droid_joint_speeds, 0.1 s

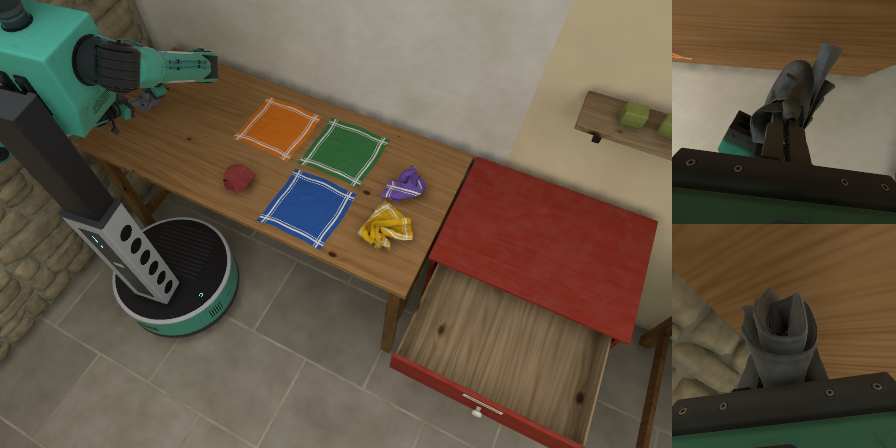R joints 52 6 -101 66 -92 41 -104, 458 145 898, -19 51 -84, -43 -81 -39, 30. L joints -26 12 -20 102 -44 -6 -137, 422 138 933, 89 -28 -37, 33 94 7, 4. Torso joints 938. Base. Camera -707 -1181 2385, 48 20 -85, 33 -94 -4

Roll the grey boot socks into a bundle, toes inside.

[0.00, 0.00, 0.00, 0.00, 0.00, 0.00, 0.00, 0.67, 0.01, -0.01, 0.00, -0.01, 0.00, 0.01, 0.00, 1.00, 0.000, 0.000, 0.000, 0.00]
